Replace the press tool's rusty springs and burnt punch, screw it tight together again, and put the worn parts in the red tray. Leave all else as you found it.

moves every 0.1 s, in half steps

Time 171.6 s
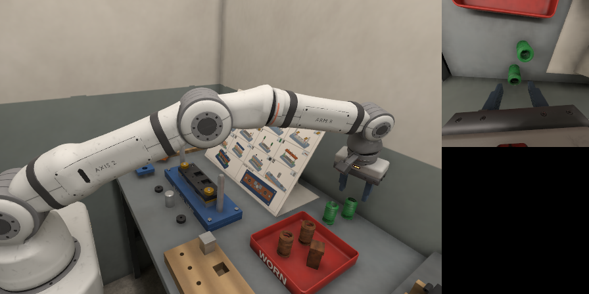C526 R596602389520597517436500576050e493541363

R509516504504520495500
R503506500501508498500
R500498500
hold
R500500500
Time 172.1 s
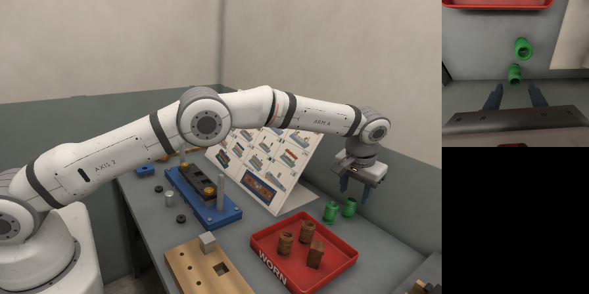C526 R596603389522596516441500580050e492540363

R502508501
R503518502
R503530502
R502540501
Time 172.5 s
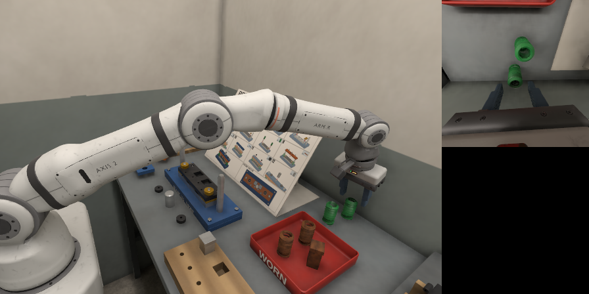C526 R597607390522596516441500580050e493542364

R500538500
R498526499
R498512499
hold
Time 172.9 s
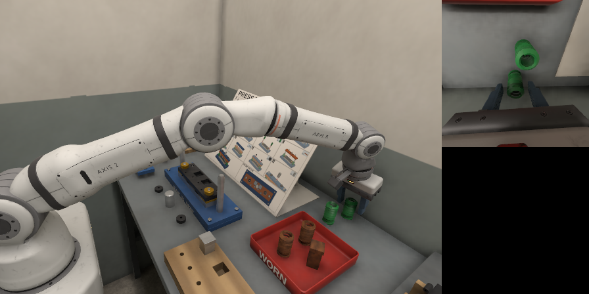C526 R597613390522596516440500580050e494543364

hold
R500498500500500500460
R500498500500500500460
R500500500500500500460
R500500500500500500460
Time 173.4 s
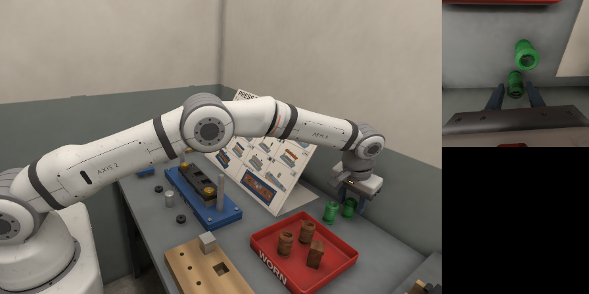C526 R597613390522596516440500580040e494543364

R500500500500500500460
hold
hold
hold
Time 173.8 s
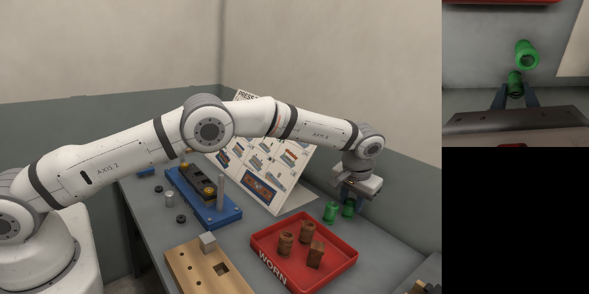C526 R597613390522596516440500580031e494543364

R497480500500488500500
R496458499500476500500
R493430492500472500500
R487416483500472500500
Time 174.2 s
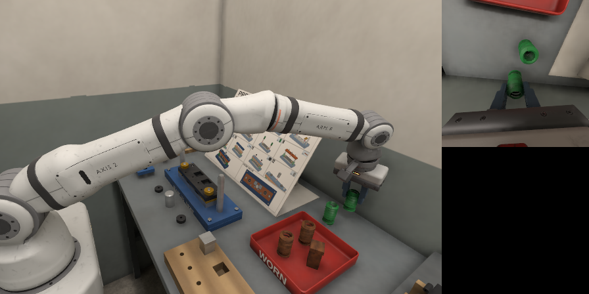C526 R596603389519596520428500570031e494542363

R478408469500472500500
R465410457500472500500
R455416447500472500500
R448424439500472500500
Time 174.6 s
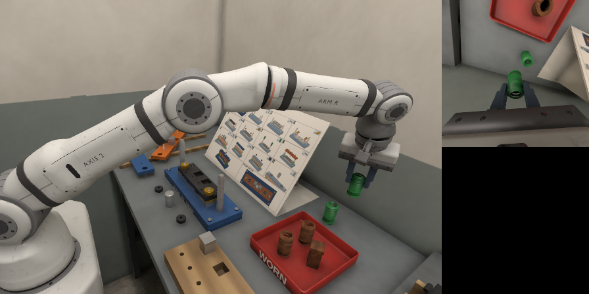C526 R588585379515596523415500553031e488531357

R442434437500472500500
R435442437500470500500
R427446441500470500500
R420452443499472502500
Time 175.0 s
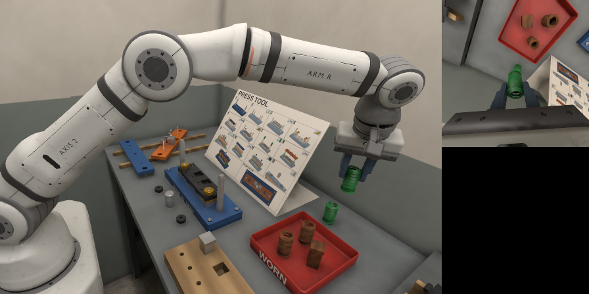C526 R576574368510596526407500536031e477515350

R414456449499472502500
R409460458499472502500
R403464470500472500500
R397468484500472500500
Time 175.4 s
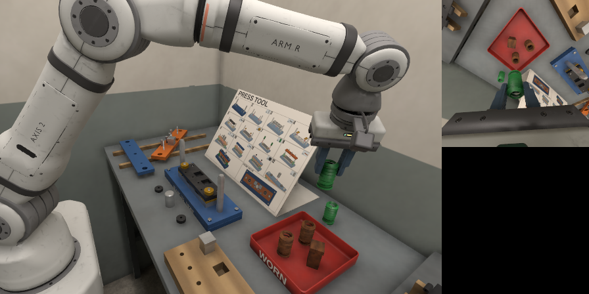C526 R554565358504596528401500514031e462501345

R396472500499472502500
R396478513499472502500
R399484529499470502500
R400486541500470500500
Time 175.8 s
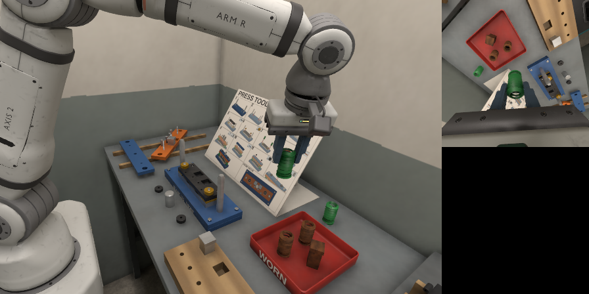C526 R532561362498596527400500492031e444491346

R405492551500472500500
R409500559499472502500
R416512567499472502500
R422522569500472500500
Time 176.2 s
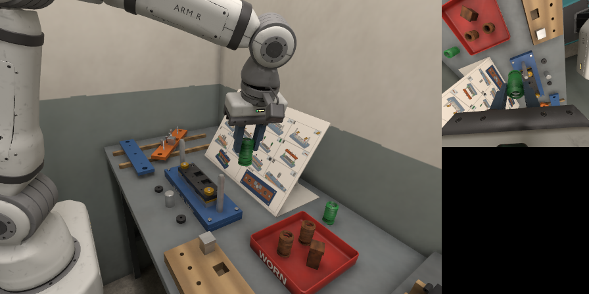C526 R513562375493596526404500472031e429486349

R432538564502472501500
R445550554502470501500
R468552533500470500500
R484542515500474500500
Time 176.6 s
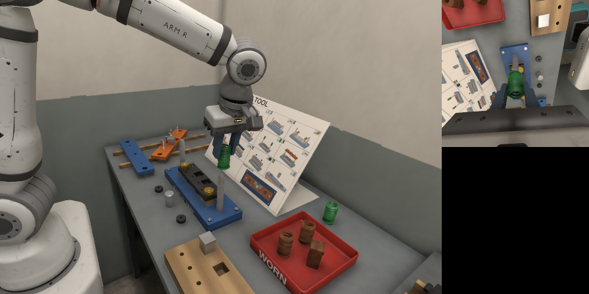C526 R503572384487596524412500452031e425485351

R495526504500484500500
R500512500
hold
hold
hold
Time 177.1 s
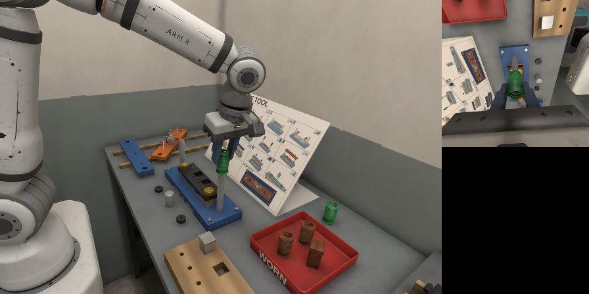C526 R503575385486596523415500448031e427485352

R499502502
R499506502
R499510502
R500512500
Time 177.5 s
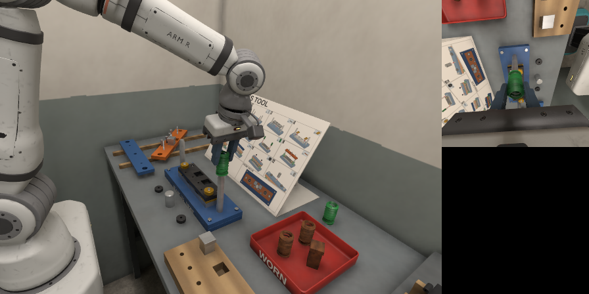C526 R503577385486596523415500448031e427486352

R500512500
R500510500
R500506500
hold
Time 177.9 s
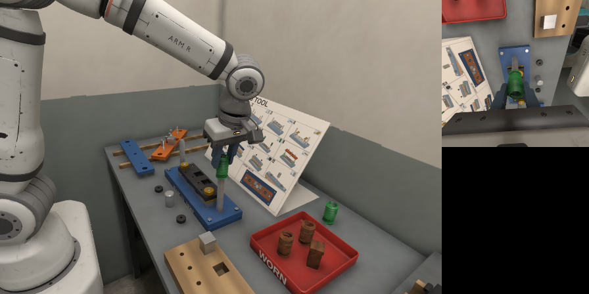C526 R503579385486596523415500448031e428486352

hold
hold
R500516500
R500536500
R501552498
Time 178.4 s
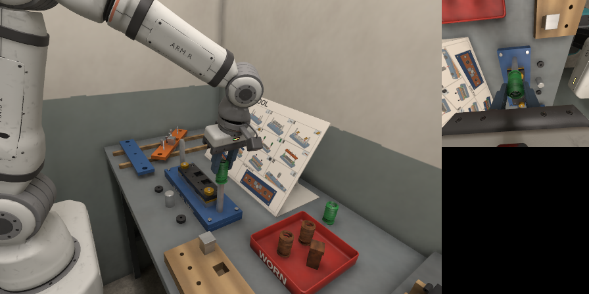C526 R503584385486596523415500448031e430486353

R500560500
R500564500
R500564500
R500562500
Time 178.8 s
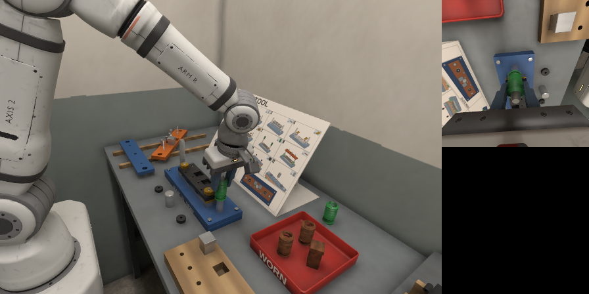C526 R503596385486596523415500448031e436488354

R500560497
R500546497
R500530500
R498514499
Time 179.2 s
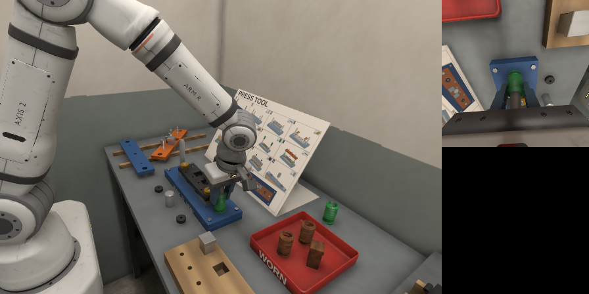C526 R503606385486596524415500448031e442491356

hold
hold
R500500500500500500515
hold
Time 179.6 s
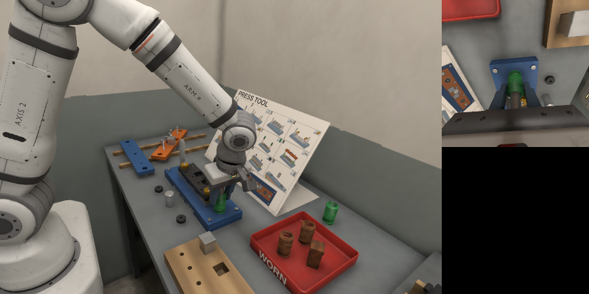C526 R503607385486596524415500448038e442491356

hold
R500500500
hold
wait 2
R500480500
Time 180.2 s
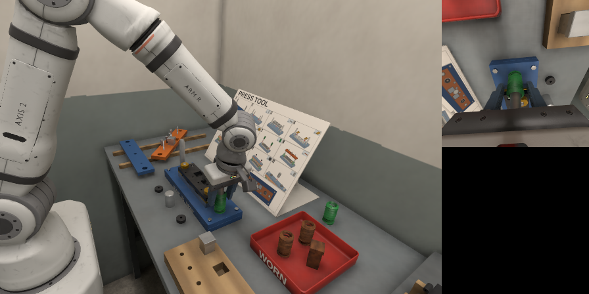C526 R503607385486596524415500448046e442491356

R500460500
R500442500
R500434500
R500428500
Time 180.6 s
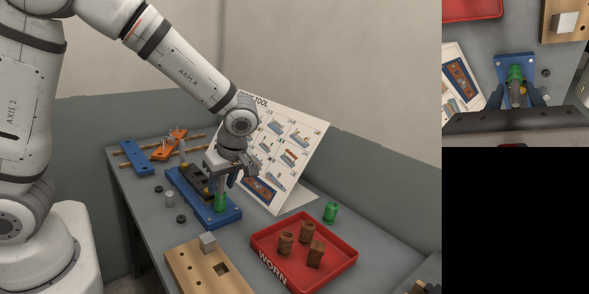C526 R503596385486596524415500448046e436488354

R501428498500500500504
R516436495497500500500
R536448489494500498500
R565466483492500497500
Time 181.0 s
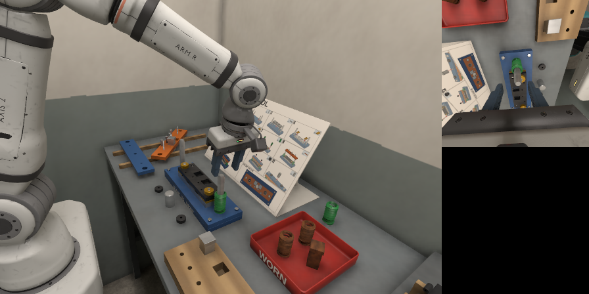C526 R506582384487597521415500448050e432487353

R591478478494500495500
R605490478494500495500
R609498481494500495500
R608504488494500495500
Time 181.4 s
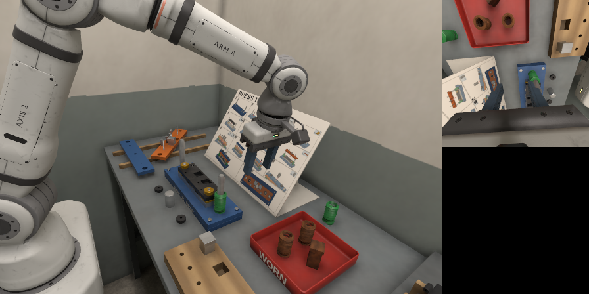C526 R527579379490598517415500448050e446493354

R610506492494500495500
R611510498492500494500
R609514504492500494500
R607520510494500495500
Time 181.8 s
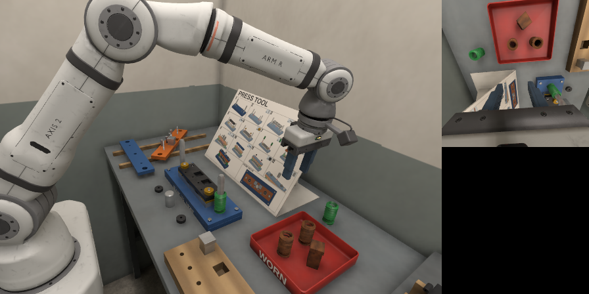C526 R551581379493599511415500448050e465505357

R605528513494500495500
R599540518492500494500
R592552521492500494500
R576566519492500494500
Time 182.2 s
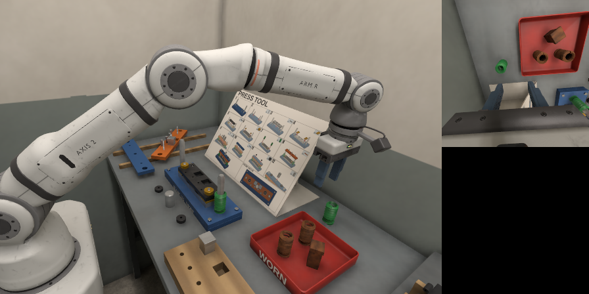C526 R572589382496600505415499448050e483524362

R557574514495500494500
R530564510495500494500
R515548503494500495500
R504526501495500496500
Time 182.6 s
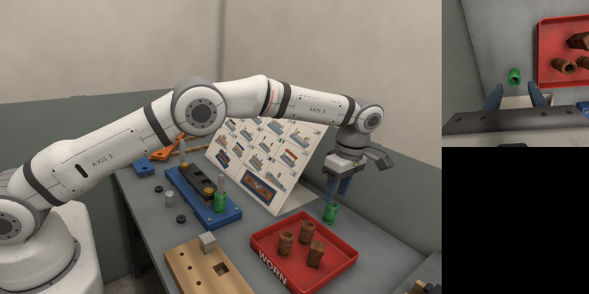C526 R580602384499600501415500448050e490536365

hold
hold
hold
R500508500
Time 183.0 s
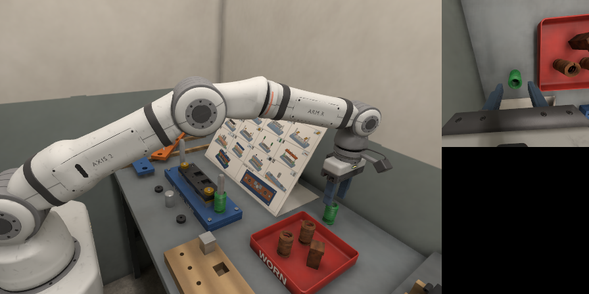C526 R580603384500600500415500448050e490536365

R500518500
R500532500
R500540500
R500536500
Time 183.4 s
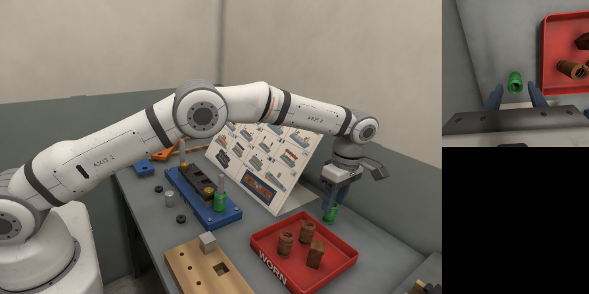C526 R580610384500600500415500448050e491537365

R498526499
R500512500
hold
R500500500
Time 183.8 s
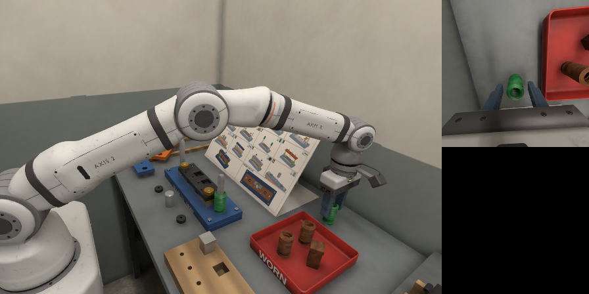C526 R580613384500600500415500448050e491538366

R498500499500500500460
R498500499500500500460
R500498500500500500460
R500498500500500500460
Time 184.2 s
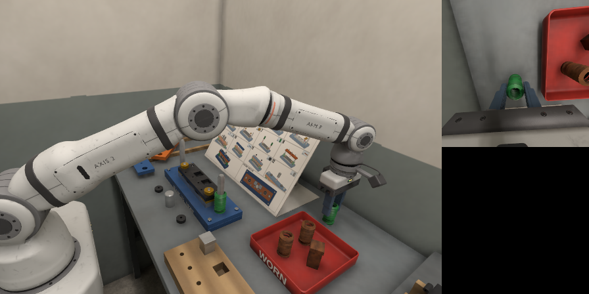C526 R580613384500600500415500448032e491538366

R500500500500500500467
hold
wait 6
R498480499
R497458500
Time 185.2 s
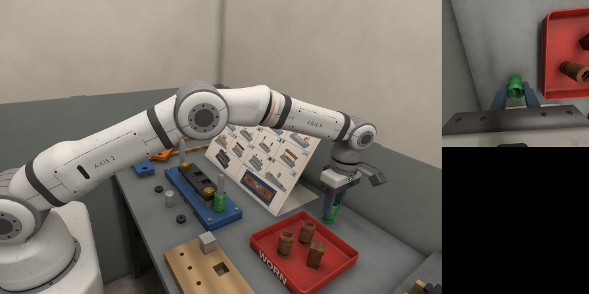C526 R580611384500600500415500448031e491538366

R488428499
R477410498
R456404495
R438410494
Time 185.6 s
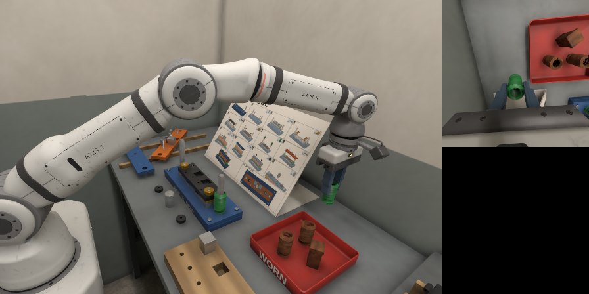C526 R573593383500600500415500448031e485527364

R422422495
R411432496
R403446500
R398454504
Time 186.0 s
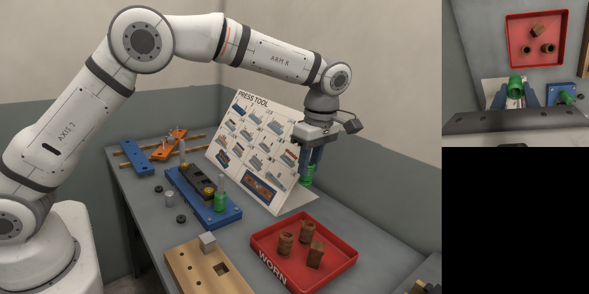C526 R554580383500600500415500448031e468508362

R396464510
R394470516
R393478523
R394482529
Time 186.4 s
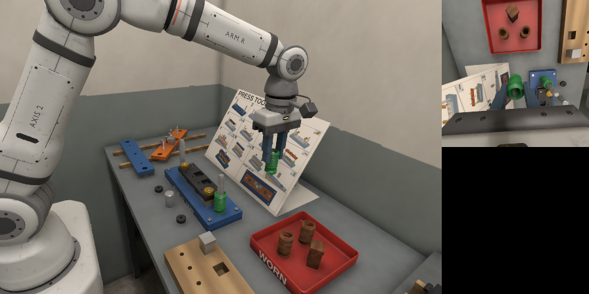C526 R532574387500600500415500448031e448494360

R397488536
R397490541
R400492548
R404494556
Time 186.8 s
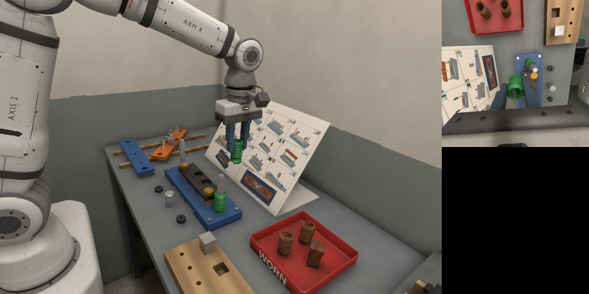C526 R510573396501600500415500448031e431487359

R408496561
R411496566
R416496573
R420498578
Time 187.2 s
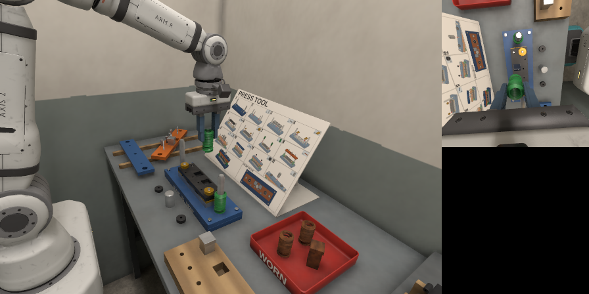C526 R493572408501600499415500448031e421485359

R424500583
R427500585
R433502587
R443506584
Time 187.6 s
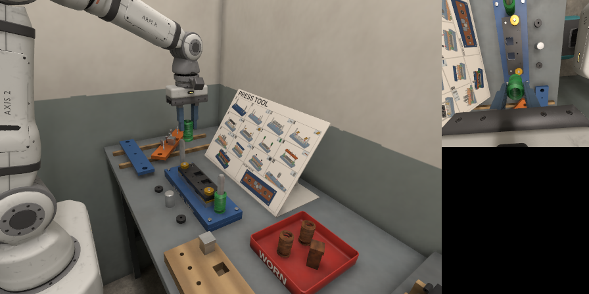C526 R476573428501600499415500448031e417485362

R457508568
R473510547
R488508523
R497506508
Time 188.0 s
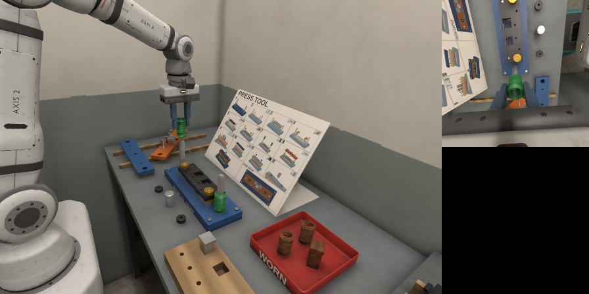C526 R471575436500600500415500448031e418486367

hold
hold
hold
R502502501
R503506500
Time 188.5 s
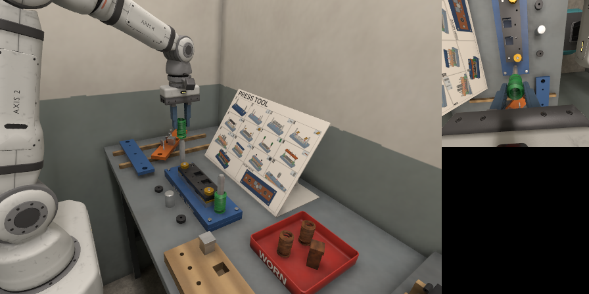C526 R471576436500600500415500448031e418486367

R503510500
R500510500
R500512500
R500512500
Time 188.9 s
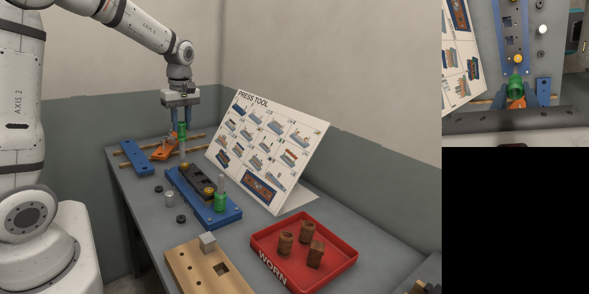C526 R472578436500600500415500448031e419486368

hold
hold
hold
R500516500
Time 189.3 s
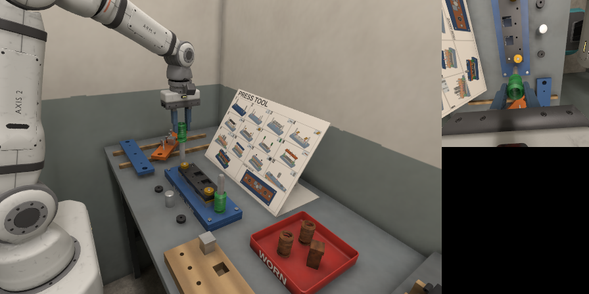C526 R472579436500600500415500448031e419486368

R500536500
R500552500
R500560500
R500564500
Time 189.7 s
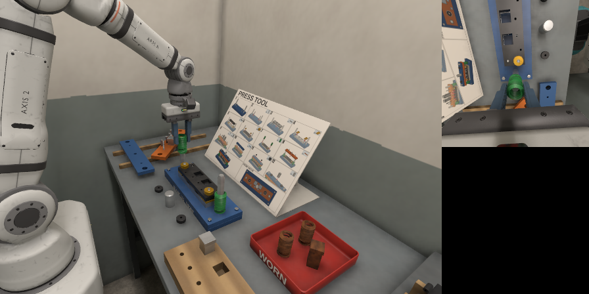C526 R472589436500600500415500448031e422487371

R500564500
R498564499
R500560500
R500546500
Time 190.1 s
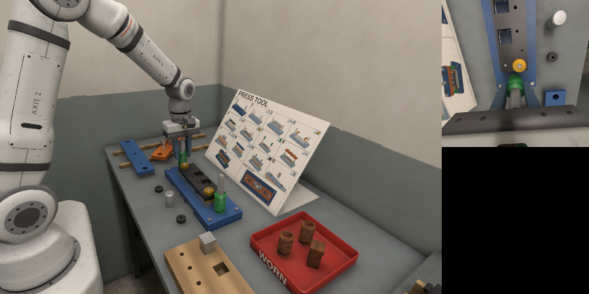C526 R472604436500600500415500448031e426490377

R500528500
R500512497
hold
R500500500
hold
